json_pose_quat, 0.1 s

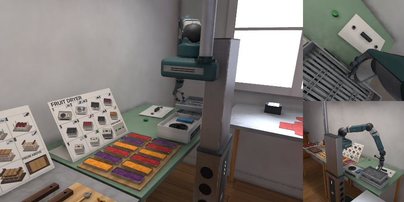R 268 -442 123, -60 0 -80, 80 -1 -60, 6, tips 15 35 124, 24 54 125, 7 57 126. Base. Camera -325 1082 548, 47 -84 -26, -87 -50 2
{"arm": {"position": [0.268, -0.442, 0.123], "rotation": [0.221, -0.673, -0.669, 0.225], "gripper": 0.006, "thumb": [0.015, 0.035, 0.124], "index": [0.024, 0.054, 0.125], "middle": [0.007, 0.057, 0.126]}, "base": [0.000, 0.000, 0.000]}

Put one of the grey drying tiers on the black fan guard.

{"arm": {"position": [0.260, -0.399, 0.133], "rotation": [0.227, -0.677, -0.663, 0.222], "gripper": 0.000, "thumb": [0.016, 0.048, 0.120], "index": [0.023, 0.050, 0.123], "middle": [0.006, 0.051, 0.123]}, "base": [0.000, 0.000, -0.001]}
